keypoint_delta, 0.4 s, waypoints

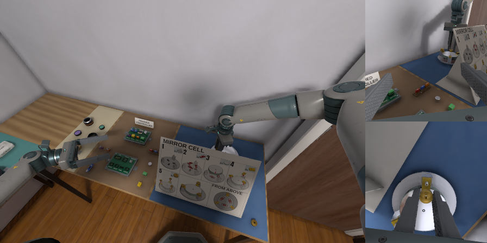R 191 707 438, 1 100 0, -15 0 99, 23. L -354 599 387, 91 16 39, 41 -22 -88, 128. Base. Camera 1570, 0 74 67, 100 0 0

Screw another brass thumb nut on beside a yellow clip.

R486507496493500523502500477 L501500500499500500499500500 B500500500
